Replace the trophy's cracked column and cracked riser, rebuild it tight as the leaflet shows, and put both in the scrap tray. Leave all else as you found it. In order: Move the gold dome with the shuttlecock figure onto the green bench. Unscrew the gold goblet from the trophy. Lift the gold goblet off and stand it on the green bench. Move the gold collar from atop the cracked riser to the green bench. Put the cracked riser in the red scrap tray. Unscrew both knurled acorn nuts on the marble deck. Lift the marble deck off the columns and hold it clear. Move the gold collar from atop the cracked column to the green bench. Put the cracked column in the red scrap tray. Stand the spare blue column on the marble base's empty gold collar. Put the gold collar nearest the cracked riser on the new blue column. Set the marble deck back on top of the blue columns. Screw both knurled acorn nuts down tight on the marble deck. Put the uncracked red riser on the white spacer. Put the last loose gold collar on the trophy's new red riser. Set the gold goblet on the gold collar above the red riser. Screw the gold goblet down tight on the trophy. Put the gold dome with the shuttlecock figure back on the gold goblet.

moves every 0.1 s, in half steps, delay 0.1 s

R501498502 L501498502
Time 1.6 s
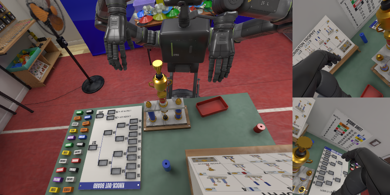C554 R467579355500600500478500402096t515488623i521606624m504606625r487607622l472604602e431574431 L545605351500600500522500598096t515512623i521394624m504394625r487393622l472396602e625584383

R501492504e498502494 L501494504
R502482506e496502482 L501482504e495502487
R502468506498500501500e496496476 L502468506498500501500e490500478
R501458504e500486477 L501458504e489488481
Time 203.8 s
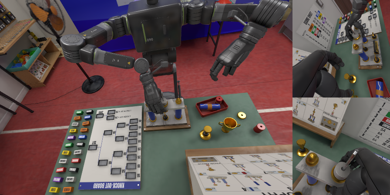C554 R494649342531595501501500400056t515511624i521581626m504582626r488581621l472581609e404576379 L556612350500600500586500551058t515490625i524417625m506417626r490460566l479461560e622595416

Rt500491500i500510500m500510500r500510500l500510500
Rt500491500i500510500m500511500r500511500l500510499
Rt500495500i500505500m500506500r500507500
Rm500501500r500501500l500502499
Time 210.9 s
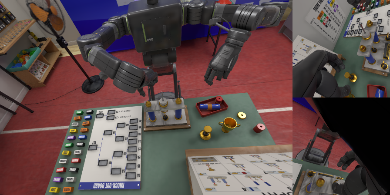C554 R477614342498600503517498598040t515519624i523574625m506574625r490540566l479539560e431567375 L546617348500600500561500579040t515480624i524426625m506425625r490460566l478461559e619594410

R488518501496444496500e542460513 L428532490498428500500
R490540503498466498500e508506497 L428532490498428500500
R490560501500484498500e488538485 L426532488498428500500
R492568501e484548482 L426532488500428500500
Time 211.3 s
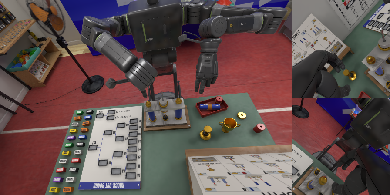C554 R476620342500600500483500599040t515519624i523574625m506574625r490540566l479539560e435566376 L531625346500600500513500599040t515480624i524426625m506425625r490460566l478461559e605593393

R496564502 L428532490500428500500e392494417
R500552504 L433530491500432500500e390472432
R500534504 L445526496500442500500e404462450
R500510504 L461516496498458500500e428466470
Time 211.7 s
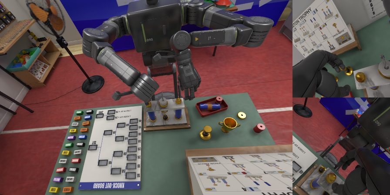C554 R475633342500600501482499598040t515519624i523574625m506574625r490540566l479539560e433572373 L516632343500600500464500593040t515480624i524426625m506425625r490460566l478461559e584588379

L478508498498474500500e454480483
L492502501e483494494
Le496500498
hold
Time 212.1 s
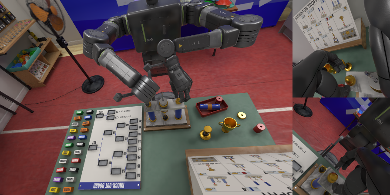C554 R475634342500600500482500598040t515519624i523574625m506574625r490540566l479539560e433572373 L512634342500600499449501586040t515480624i524426625m506425625r490460566l478461559e578586376

hold
hold
R498520504t500501500m500499500 L498520502e498496500
R498540504t500507499i500497500m500496499r500500499l500500499 L498540502t500493499i500503499m500503499r500500499e498494500
